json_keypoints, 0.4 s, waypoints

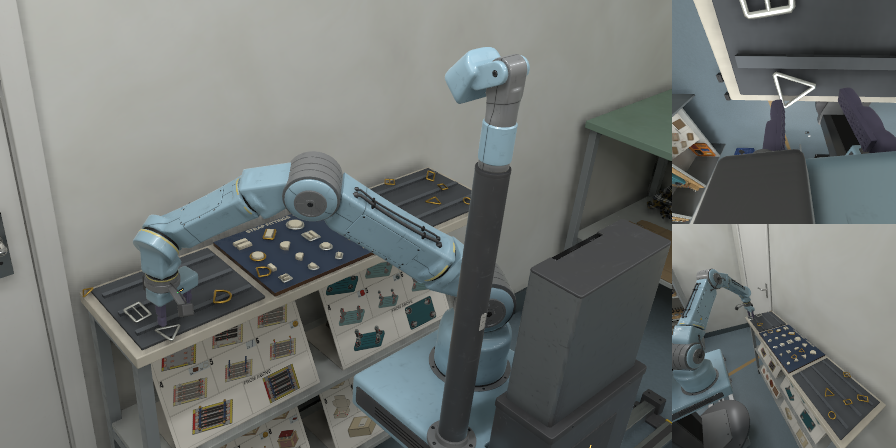R 483 464 890, 6 2 -100, 21 -98 -1, 54. Base. Camera -662 1002 1847, 65 -56 -51, -64 -77 3
{"arm": {"points": [475.5, 461.9, 1009.5, 474.9, 500.3, 889.9, 490.5, 427.8, 889.6]}, "base": [0.0, 0.0, 0.000]}

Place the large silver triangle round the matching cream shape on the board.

{"arm": {"points": [473.8, 470.7, 1000.7, 471.8, 509.4, 881.2, 487.7, 436.9, 880.5]}}
